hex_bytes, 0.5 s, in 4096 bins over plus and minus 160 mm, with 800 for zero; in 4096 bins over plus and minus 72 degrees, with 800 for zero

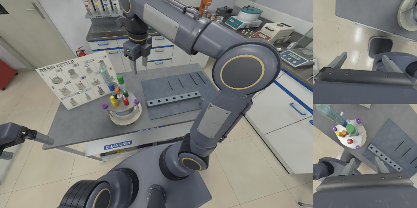R -75 289 403, -10 99 7, 56 0 83, 60. L -427 373 79, 0 100 0, 93 0 37, 110. Base. Head -22 55. Camera 659, 0 82 57, 100 0 0

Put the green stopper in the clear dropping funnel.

5DA8F87348008008007467FC8057FD800800800000800800800800800
